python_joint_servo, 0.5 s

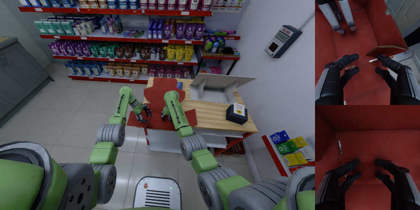R joints -17 17 33 46 40 -118 -33, 566 -44 878, 0 0 -100, 0 100 0, 37, tips 19 -26 147, 18 26 146, -18 27 147, -18 -26 146. L joints 5 11 57 19 72 -124 20, 538 120 910, -17 -50 -85, -95 32 0, 42, tips 19 29 146, 18 -28 147, -18 -28 146, -18 28 147. Torso joints 787. Base. Head 5 52. Camera 104 6 1627, 62 5 -78, 8 -100 0
right.servo_j([-0.304, 0.301, 0.570, 0.807, 0.697, -2.060, -0.568])
right.gripper.move(0.037)
right.move_thumb(0.019, -0.026, 0.147)
right.move_index(0.018, 0.026, 0.146)
right.move_middle(-0.018, 0.027, 0.147)
right.move_ring(-0.018, -0.026, 0.146)
left.servo_j([0.096, 0.189, 0.989, 0.333, 1.259, -2.156, 0.352])
left.gripper.move(0.042)
left.move_thumb(0.019, 0.029, 0.146)
left.move_index(0.018, -0.028, 0.147)
left.move_middle(-0.018, -0.028, 0.146)
left.move_ring(-0.018, 0.028, 0.147)
torso.move(0.787)
base.move(0.000, 0.000, 0.000)
head.move(0.079, 0.901)

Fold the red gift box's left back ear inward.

right.servo_j([-0.303, 0.313, 0.542, 0.793, 0.678, -2.031, -0.582])
right.gripper.move(0.043)
right.move_thumb(0.018, -0.027, 0.147)
right.move_index(0.018, 0.033, 0.147)
right.move_middle(-0.018, 0.029, 0.148)
right.move_ring(-0.018, -0.029, 0.148)
left.servo_j([0.335, 0.487, 0.613, 0.262, 1.282, -1.756, 0.329])
left.gripper.move(0.041)
left.move_thumb(0.018, 0.029, 0.146)
left.move_index(0.018, -0.028, 0.146)
left.move_middle(-0.018, -0.029, 0.146)
left.move_ring(-0.018, 0.029, 0.146)
